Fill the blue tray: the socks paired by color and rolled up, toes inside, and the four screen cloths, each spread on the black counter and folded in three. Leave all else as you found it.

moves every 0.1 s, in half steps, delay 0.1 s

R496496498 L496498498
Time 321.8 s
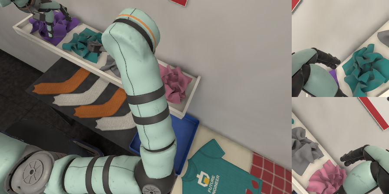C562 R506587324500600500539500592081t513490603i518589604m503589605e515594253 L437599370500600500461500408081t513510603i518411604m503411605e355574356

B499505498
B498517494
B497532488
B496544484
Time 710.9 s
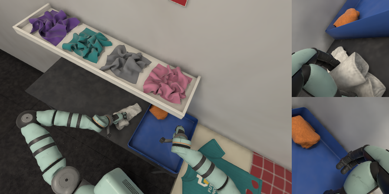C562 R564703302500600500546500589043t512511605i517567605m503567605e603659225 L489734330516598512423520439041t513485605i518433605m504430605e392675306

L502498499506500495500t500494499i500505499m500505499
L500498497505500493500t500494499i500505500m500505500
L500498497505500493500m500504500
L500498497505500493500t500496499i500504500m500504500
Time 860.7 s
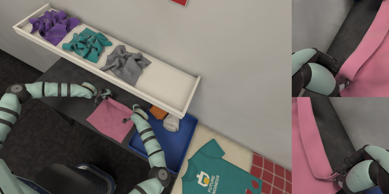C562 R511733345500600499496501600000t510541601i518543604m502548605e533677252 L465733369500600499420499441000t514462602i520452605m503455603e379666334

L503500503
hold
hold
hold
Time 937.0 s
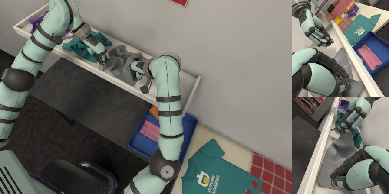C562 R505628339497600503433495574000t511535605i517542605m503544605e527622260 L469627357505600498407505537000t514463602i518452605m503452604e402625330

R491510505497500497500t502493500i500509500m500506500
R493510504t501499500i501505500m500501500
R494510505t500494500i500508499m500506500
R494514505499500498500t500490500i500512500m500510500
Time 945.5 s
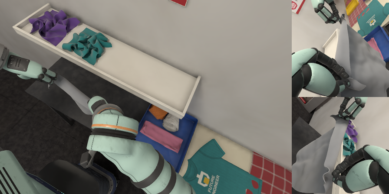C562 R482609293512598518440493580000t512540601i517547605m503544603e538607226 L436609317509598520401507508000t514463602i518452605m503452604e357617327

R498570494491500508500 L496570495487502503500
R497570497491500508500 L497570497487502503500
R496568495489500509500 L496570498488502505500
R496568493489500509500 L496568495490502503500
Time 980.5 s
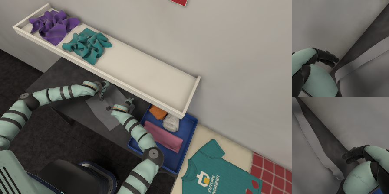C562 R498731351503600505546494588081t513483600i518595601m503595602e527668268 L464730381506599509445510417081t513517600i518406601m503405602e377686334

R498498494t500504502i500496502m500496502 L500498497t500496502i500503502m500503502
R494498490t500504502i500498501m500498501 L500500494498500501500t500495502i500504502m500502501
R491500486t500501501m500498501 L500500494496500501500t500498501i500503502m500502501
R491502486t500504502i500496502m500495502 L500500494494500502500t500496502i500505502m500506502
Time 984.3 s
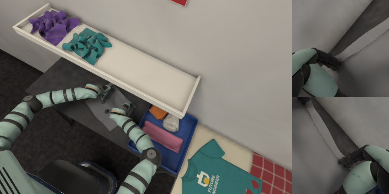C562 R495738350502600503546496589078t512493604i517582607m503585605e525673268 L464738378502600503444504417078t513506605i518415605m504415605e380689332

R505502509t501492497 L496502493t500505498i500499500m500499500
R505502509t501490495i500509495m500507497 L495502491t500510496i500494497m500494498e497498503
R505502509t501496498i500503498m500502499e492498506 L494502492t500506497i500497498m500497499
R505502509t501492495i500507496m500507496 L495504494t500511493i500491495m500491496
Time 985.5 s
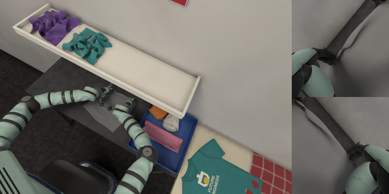C562 R499741355502600503546497589081t513469590i518608589m504606594e521674271 L462741375502600503444504417081t513530592i518393590m504397597e377691332

Rm500504496 Lt502509490i500498500m500493494
Ri500499502m500501500 Lt500508491i499504508m500499500
Ri500499501m500499501 L497498497t497507491m500503502
Lt497507491i500504504
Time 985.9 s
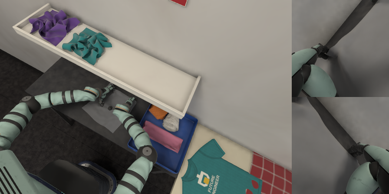C562 R499742356502600503546497589081t513469588i518611589m504612590e521674271 L462742375502600502444503417081t514532588i518387587m503387589e377691332

Lt497507492m500501501
Rt500495496
hold
R499492498 L500492497t501507493
R498480494 L498478494
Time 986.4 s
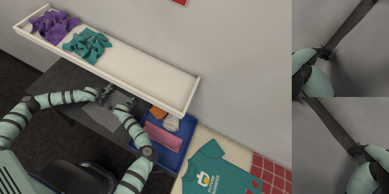C562 R499742356502600503546497589081t512469588i518610590m504611591e521674271 L462742375502600502444503417081t511531588i518390589m503389591e377691332

R497468490t500498499 L496466493t502502499
R495462488t500499500 L496462493t501501500
R493460482 L491460486t500500501
R485462460498498501500t500500501 L478460474498502501500
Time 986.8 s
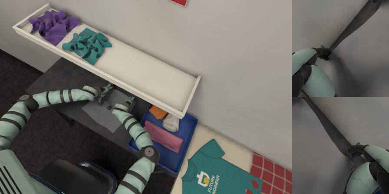C562 R498736354502600503546496589081t513469589i518610590m504611591e523671270 L461736374502600503444503417081t513532589i518390589m503389591e375689333

R477462441 L468462462
R472462435497498503500e529470481 L463462456497502503500
R473462434496496501500 L463462456497504503500
R473462434496496501500t500500499 L464462457497504503500
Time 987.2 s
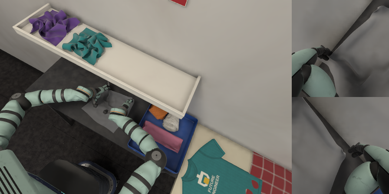C562 R494729344501600503545497589081t512469589i518610590m504611591e530666266 L455728367501600502443502418081t512531589i518390589m503389591e367686333

R475468442496498501500 L468468462497502503500
R486480468 L484482477
hold
hold
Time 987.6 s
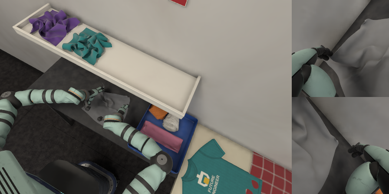C562 R489722333500600501544499590081t513469589i518610590m504611591e534661263 L449722360500600501442501419081t512531589i518390589m503389591e361682333

R500498497498500501500 L499496498
hold
Lt500499501i500501502m500501501
Lt500494506i500506507m500505504
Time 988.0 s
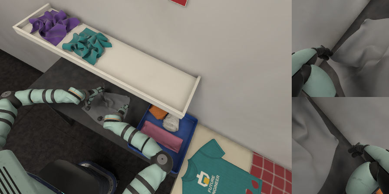C562 R489722333500600500544500590081t513469588i518610590m504611591e534661263 L449722360500600500442500419081t512531589i518390589m503389591e360682333

Lt501488510i500512510m500511509
Lt501483512i500518512m500514511
Lt501484509i500513508m500516510
Li500511506
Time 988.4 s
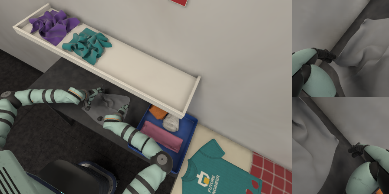C562 R489722333500600500544500590081t513469588i518610590m504611591e534661263 L449722360500600500442500419081t513522598i518400599m504398598e360682333

Lt499494503m500508504
Lt501498501
Lt500499501m500502501
hold
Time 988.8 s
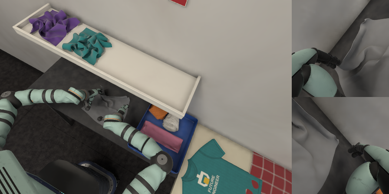C562 R489722332500600500544500590081t513469588i518610590m504611591e534661263 L449722360500600500442500419081t513511603i518411604m504410605e360682333

Rt500502502i500497503m500499501 Lt499500500
Rt501507507i500491508m500494505
Rt500513511i500486511m500487510
Rt501517512i500483512m500484512
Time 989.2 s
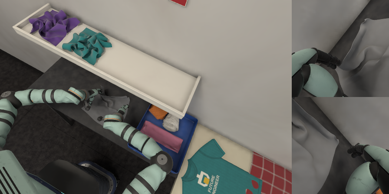C562 R489722332500600500544500590081t513472592i518606594m504608593e534661263 L449722360500600500442500419081t513511603i518411604m504410605e360682333

Rt502514509
Rt502510505i500491505m500489506
Rt499505502
hold
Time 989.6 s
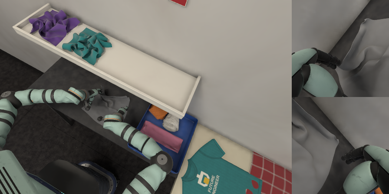C562 R489722332500600500544500590081t515488603i518591604m504592604e534661263 L449722360500600500442500419081t513511603i518411604m504410605e360682333

R499496496t498504501i500497501m500496500 L499496496t500497501i500505501m500503500
R492494481t499507502i500495501m500495500 L489494483500502500500t500495501i500506501m500505500
R484492466500502500500t500509501i500493500m500492500 L476492471t500493501i500508501m500507500
R481490461i500491500m500489500 L469490466500502500500t500492501i500506500m500511500
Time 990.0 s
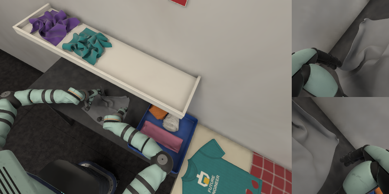C562 R488722330500600500544500590080t513493604i517584606m504587605e535660262 L447722358500600500441500419080t513507604i518416605m504414605e357682333

R479488460500502500500t500507500i500493499m500488500 L469488466t500492500i500507500m500512500
R481490459t500510500i500492499m500488500 L470490465498502501500t500489500i500510500m500512500
R482490460499502498500t500503500i500501500m500499500 L472490466498504501500t500489500i500512500m500512500
R482490460499504498500t500509500i500496500m500498500 L472490466t500489500i500512500m500512500
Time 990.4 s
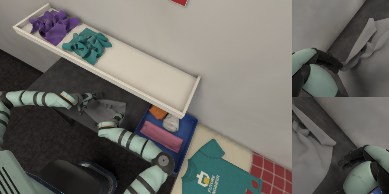C562 R484720323500600501545500589061t513501605i517575605m504575605e535659262 L441720351500600500440500420061t513498605i518424605m504426605e352680332

R482490463t500503500i500496500m500496500 L473490468500502500500t500489500i500510500m500505500
R489494478t500508500i500489500m500489500 L483494480i500505500m500505500
Rt500506500i500493500m500492500 L494496492t500497500i500503500
R500498497t500508500i500496500m500499500 Lt500501500m500501500
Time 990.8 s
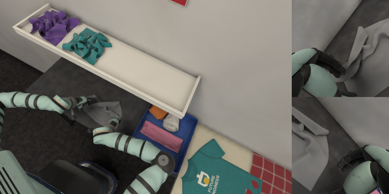C562 R481719316500600500546499589049t513508605i517570605m504570605e535658262 L436719346500600500439501421038t513486605i518437606m504435605e346679330

Rt500500499i500498500m500498500 Lt500496499i500505499m500502499
Rt500503500i500496500m500496500 Lt500498500i500501500m500501500
Rt500502500i500497500m500498500 Lt500496500i500502500m500502500
Rt501511499i500493499m500497499 Lt500500501i500498500m500500501
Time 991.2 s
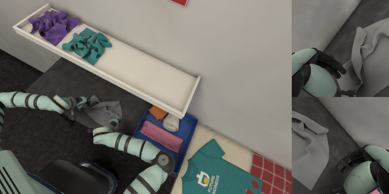C562 R481719316500600500546500589038t513513604i517564606m504564605e535658262 L436719346500600500439500421032t513483604i518440605m504438605e346678330

Rt500503500i500499500m500499500 Lt500501500
Rt500505499i500495499m500497499 Lt500501500
Rt499497500i500502500m500499500
R502502499 L506506492m500501499
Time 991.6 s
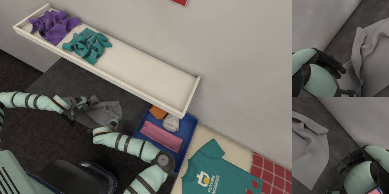C562 R481719316500600500546500589030t513519604i517560605m504562605e535658262 L435719346500600500439500421033t513484605i518438605m504438606e346678330

R502510499500496500500 L514518483500502500500
R500516500 L519526479500504500500
R500516500501496502500 L520528478t500499500
R501516502501496502500 L519526476500502500500i500501500
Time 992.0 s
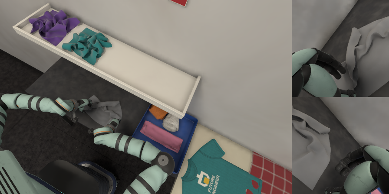C562 R481722316501600500545500589032t513517604i517562605m504562605e535660262 L438723343500600500438500422033t513484605i518438605m504439605e349682330

R503516500500496500500 L519526476500504500500
R502516499500496500500 L514530483
R500516500 L505532491
R497518500 L500532494
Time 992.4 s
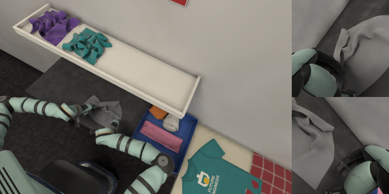C562 R481726317500600500542500591033t512516604i517562605m504562605e535663261 L442730339500600500436500423031t513483605i518439605m504439605e352688329

R498518501 L500532497e502514496
R497512503e494506505 L494522502
R496506501 L486506509
R494502500 L480496514
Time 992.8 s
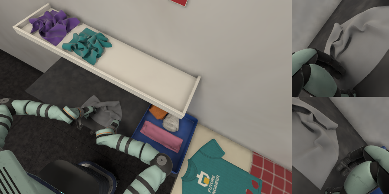C562 R481730317500600500542500591033t512516604i517562605m504562605e534666262 L442737339500600500436500423031t513483605i518439605m504439605e352691327

R494504500 L479496515
R496504501500502500500 L480496517
R496504501 L482498515
R496502501 L482498515
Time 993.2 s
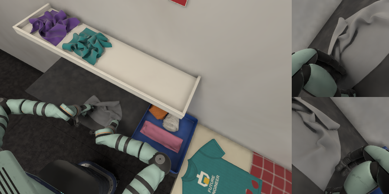C562 R479732318500600500543500590033t512516604i517562605m504562605e533667263 L437737343500600500436500423031t513483605i518439605m504439605e347688327

R496502501 L479496515
R494502500 L480496514
R494504500 L482496515
R496504501500502500500 L482496515
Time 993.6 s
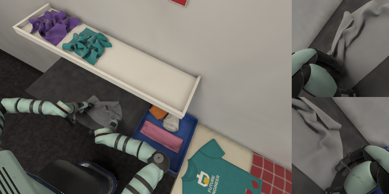C562 R479733319500600500543500590033t512516604i517562605m504562605e532667263 L433737346500600500436500423031t513483605i518439605m504439605e343686326

R496502501 L480498514
R497500500 L486498509
L494496502
hold
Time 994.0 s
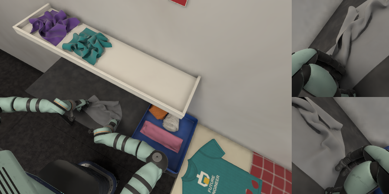C562 R478734319500600500543500590033t512516604i517562605m504562605e531668264 L429737350500600500436500423031t513483605i518439605m504439605e340683325

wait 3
R502498499
hold
hold
R499508498 L502498496t500499500
R497516500t500503500i500499500 L502502496
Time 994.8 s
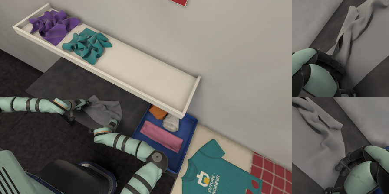C562 R478734319500600500543500590033t512516604i517562605m504562605e531669264 L429737350500600500436500423031t513483605i518439605m504439605e340683325

R497514500t500500501i500501500m500501500 L502502496
R499508498t500504500i500498500m500499500 L500500497
R500506497t500499500i501500500m500500501 L500500497
R500504497 L500500497
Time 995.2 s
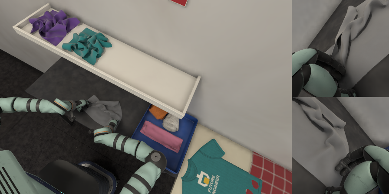C562 R477737320500600500543500590032t513518605i517562605m504562605e530671264 L429738349500600500436500423031t513482605i518439605m504439605e340684325

Ri500501500 Lm500501501
hold
R500500497t500502500i500498500m500498500 Lt500498500i500502501m500502501
Rt501504500i500498500m500499500 L502500499t500496499i500502500m500501500
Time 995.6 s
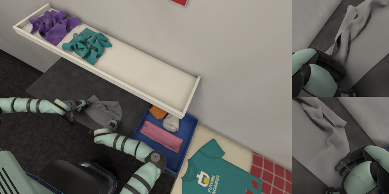C562 R477738320500600500543500590032t512517604i518562605m504561605e530672264 L429738349500600500436500423030t513482605i518439605m504439605e340684325

Rt500502500i500499500m500498500 Lt500491498i499505499m500502499
Rt500503500i500499500 Lt500499500i500502500m500501500
Rt501508498i500495499m500497499 Lt500500501i500503500m500502500
Rt500502500i500497500m500497500 Lt500501500i500501500m500500501
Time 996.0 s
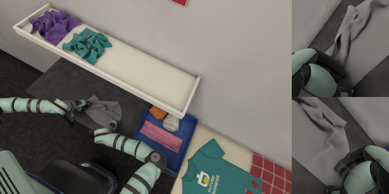C562 R477738320500600500543500590027t513520604i518560605m504560605e530672264 L430738349500600500436500423023t513477604i518442605m504441605e341684325

Rt500503500m500499500 Lt500493499i500505499m500503500
Rt499498501 Lt500499500i500501500m500499500
Rt500502500i500499500 Lt500495499i500503500m500501500
Rt500508498i500495499m500497500 Lt500503501i500498501m500501501
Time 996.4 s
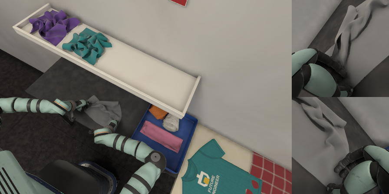C562 R477738320500600500543500590022t513523604i518557605m504558605e530672264 L430738349500600500436500423019t513475604i518445605m504442605e341684325

Rt501514496i500491498m500495499 Lt500501501i500501501m500502501
Rt501513496i499491498m500495499 Lt500501500i500501500m500499500
Rt501510497i499493498m500496499 Lt500494499i500505499m500502500
Ri500496499m500497500 Lt500497500i500502500m500505500
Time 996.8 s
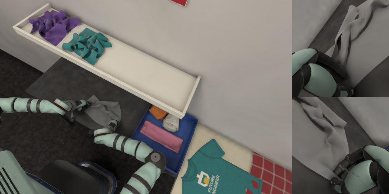C562 R477738320500600500543500590003t514535601i517549603m504553604e530672264 L430738349500600500436500423019t513476604i518446605m504443605e341684325

Rt500504499i500496499m500497500 Lm500504500
Rm500497500 Lm500504500
Lt500495499i500504499m500501500
Rt500502500 Lt501489497i500508498m500502499
